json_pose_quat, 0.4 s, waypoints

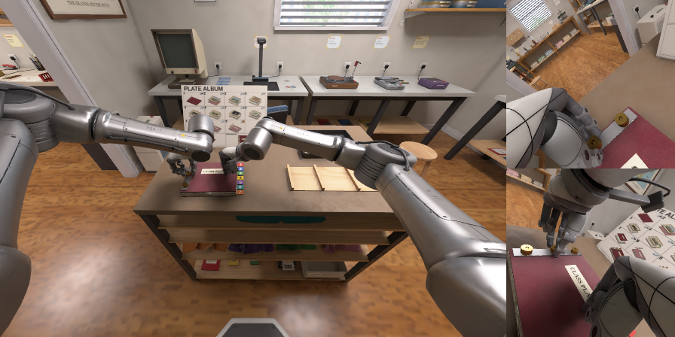R 636 109 43, 0 19 -98, 76 63 12, 0, tips 22 48 87, 19 52 135, 7 47 80, -11 44 72. L 631 263 52, 1 -1 -100, -13 -99 1, 17, tips 15 -30 134, 26 -61 136, 7 -65 135, -11 -44 71. Base. Head 0 42. Camera 140 1 516, 74 0 -67, 0 -100 0
{"right": {"position": [0.636, 0.109, 0.043], "rotation": [0.038, -0.419, -0.903, -0.086], "gripper": 0.000, "thumb": [0.022, 0.048, 0.087], "index": [0.019, 0.052, 0.135], "middle": [0.007, 0.047, 0.080], "ring": [-0.011, 0.044, 0.072]}, "left": {"position": [0.631, 0.263, 0.052], "rotation": [0.003, 0.998, -0.066, 0.004], "gripper": 0.017, "thumb": [0.015, -0.030, 0.134], "index": [0.026, -0.061, 0.136], "middle": [0.007, -0.065, 0.135], "ring": [-0.011, -0.044, 0.071]}, "base": [0.000, 0.000, 0.000], "head": [0.001, 0.732]}

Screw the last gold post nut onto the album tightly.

{"right": {"position": [0.635, 0.108, 0.035], "rotation": [0.040, -0.420, -0.903, -0.081], "index": [0.019, 0.046, 0.133], "middle": [0.006, 0.047, 0.080], "ring": [-0.011, 0.043, 0.072]}, "left": {"position": [0.631, 0.262, 0.052], "rotation": [0.002, 0.988, -0.158, 0.001], "gripper": 0.014, "thumb": [0.015, -0.029, 0.134], "index": [0.025, -0.060, 0.135], "middle": [0.007, -0.059, 0.135], "ring": [-0.011, -0.044, 0.070]}, "base": [0.000, 0.000, -0.001], "head": [0.003, 0.733]}
